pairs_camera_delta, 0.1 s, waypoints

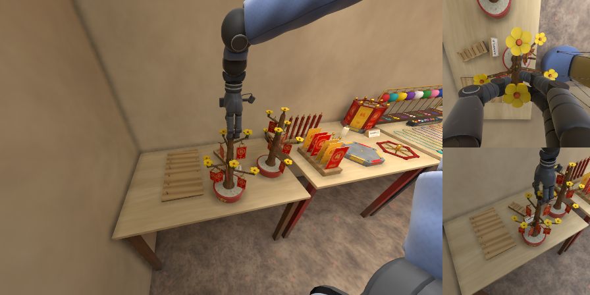R 42 -60 629, 0 79 61, 15 60 -79, 12, tips 0 -20 176, 15 14 177, -15 16 177. Base. Head -12 37. Camera 727, 0 -80 -60

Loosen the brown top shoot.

position x=-1 y=+2 z=+0 rotation rx=+0.3 ry=-28.3 rz=-22.2 grip=-12 thumb thumb_x=+0 thumb_y=+22 thumb_z=-10 index index_x=+0 index_y=-16 index_z=-7 middle middle_x=+0 middle_y=-17 middle_z=-7 | base forward=+0 left=+0 turn_left=+0.0 | head pan=+0.1 tilt=+0.0
